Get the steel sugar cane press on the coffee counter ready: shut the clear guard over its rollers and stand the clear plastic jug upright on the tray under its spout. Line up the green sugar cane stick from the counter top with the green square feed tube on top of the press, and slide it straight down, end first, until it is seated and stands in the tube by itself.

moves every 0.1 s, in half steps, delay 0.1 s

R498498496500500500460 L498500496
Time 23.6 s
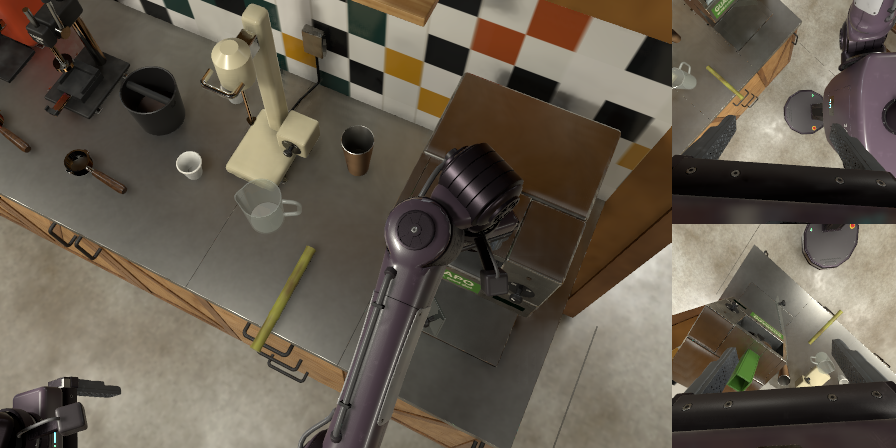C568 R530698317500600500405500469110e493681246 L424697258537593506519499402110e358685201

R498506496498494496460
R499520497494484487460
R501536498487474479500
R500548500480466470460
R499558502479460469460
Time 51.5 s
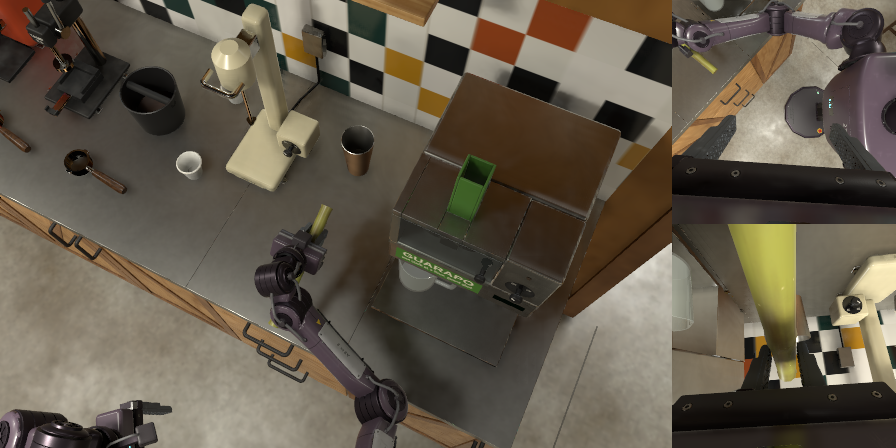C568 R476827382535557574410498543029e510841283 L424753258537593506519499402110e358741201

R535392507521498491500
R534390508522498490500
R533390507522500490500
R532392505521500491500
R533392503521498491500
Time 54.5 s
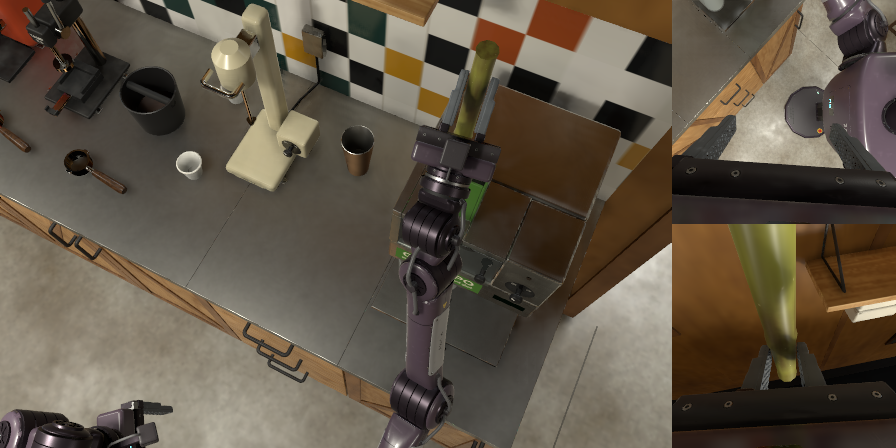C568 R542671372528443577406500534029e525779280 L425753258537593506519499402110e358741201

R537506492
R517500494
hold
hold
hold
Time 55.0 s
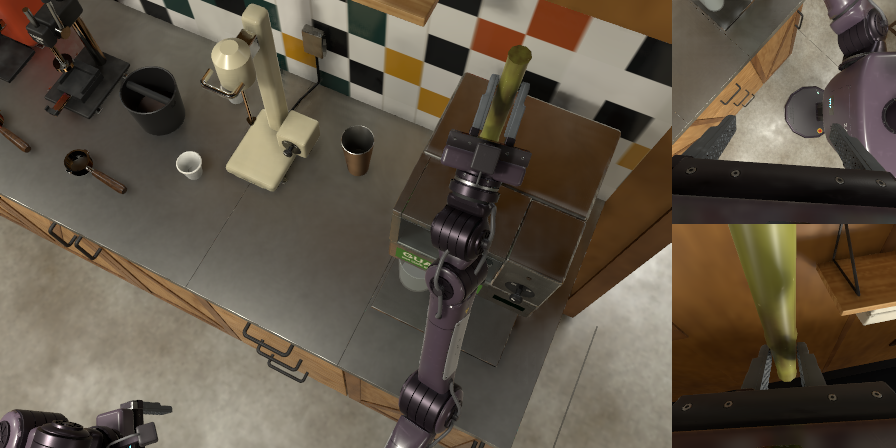C568 R550673371528443577406500534029e529780279 L424753258537593506519499402110e357741201

hold
hold
R500498493
R496496491
hold
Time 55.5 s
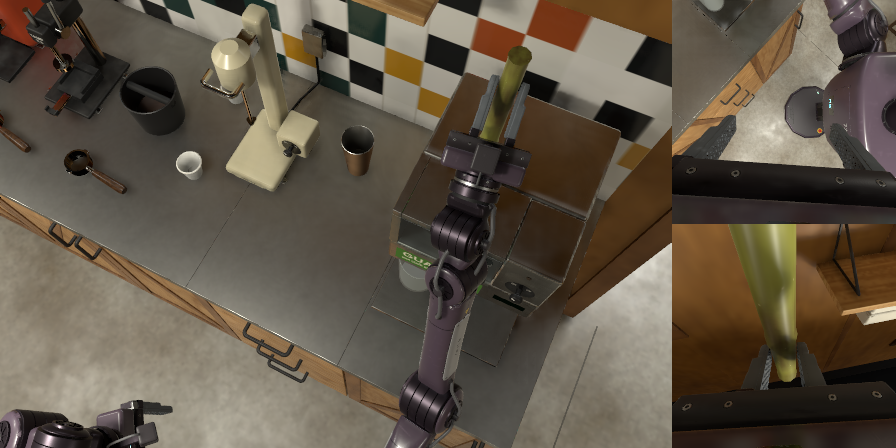C568 R550673371528443577406500534029e529780279 L424753258537593506519499402110e357741201

R497496494
hold
hold
R499512497
R499526497
R499530497e522530499
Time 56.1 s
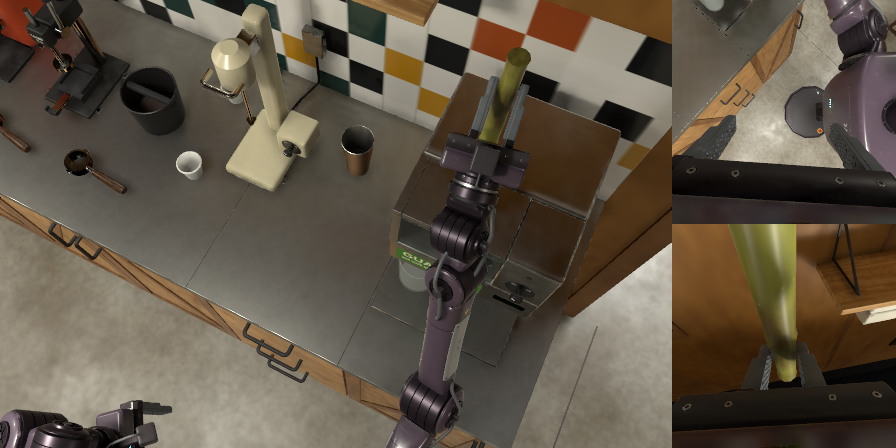C568 R549674370528443577406500534029e530781279 L424753258537593506519499402110e357741201

R499530497
R499542495
R496554495
R498562496
R498568496
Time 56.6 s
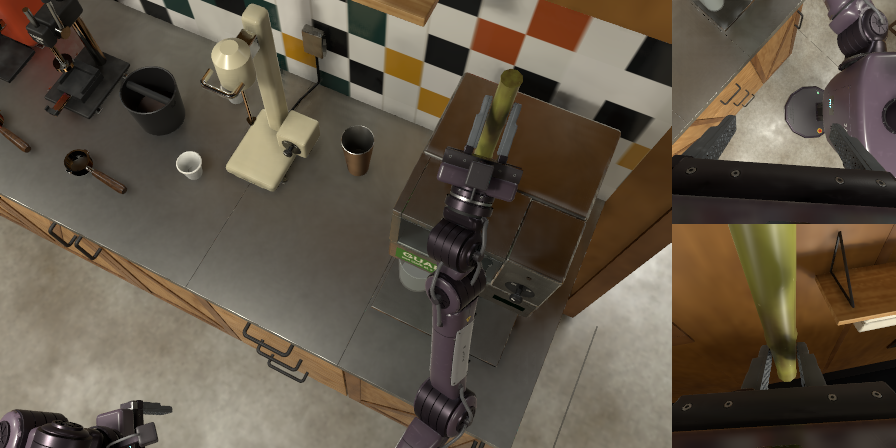C568 R550686371528443577406500534029e538793278 L424753258537593506519499402110e357741201

R499570495
R499570495
R498570496e538536467
R499568497
R500566496
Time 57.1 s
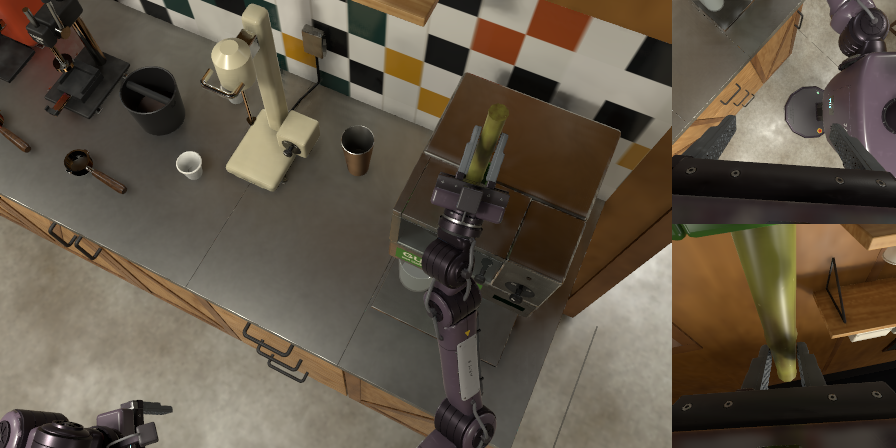C568 R549707371528443577406500534029e549806270 L424753258537593506519499402110e357741201

R498564496
R498548496
R499528497
R498514496
R499510495
